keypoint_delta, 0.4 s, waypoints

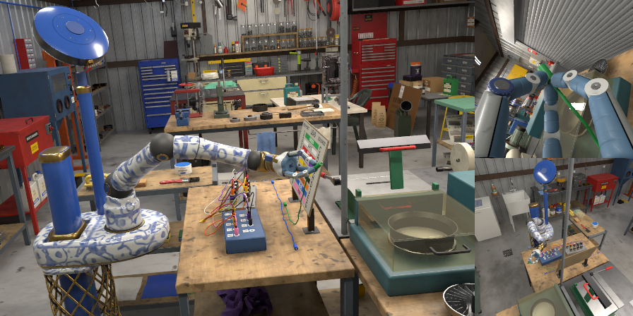R 210 433 1339, 70 -6 -71, 4 100 -4, 7, tips 0 -17 147, 9 0 143, -8 0 143. Base. Camera 1685, -2 27 96, 100 7 0

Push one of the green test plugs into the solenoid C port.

R504391491487441514495430506t500501500i483497491m516497491
